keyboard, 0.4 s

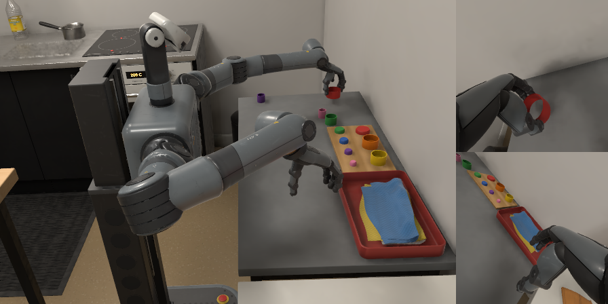R 163 650 907, -1 100 0, 95 1 32, 79, tips 16 -1 124, 28 95 125, 6 95 124, -17 95 121. L 395 772 1762, -1 100 0, -86 -1 -51, 53, tips 16 -13 123, 27 -83 125, 6 -81 125, -14 -43 57. Base. Camera 829, -3 51 86, 100 7 0

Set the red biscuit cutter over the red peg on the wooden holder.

L> d5 r36 s27 e1 x15
